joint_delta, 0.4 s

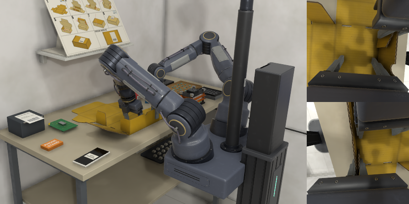R joints 22 55 54 108 -69 69 -22, 429 -95 895, 1 0 -100, 100 0 1, 8. L joints 1 56 29 91 -38 44 -44, 492 -15 877, 0 -31 -95, -100 0 0, 86. Torso joints 531. Base. Camera -617 1252 1604, 58 -74 -35, -78 -62 2

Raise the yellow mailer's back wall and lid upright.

R498499501499503502500510 L499513491500492486503500 T499 B500500500
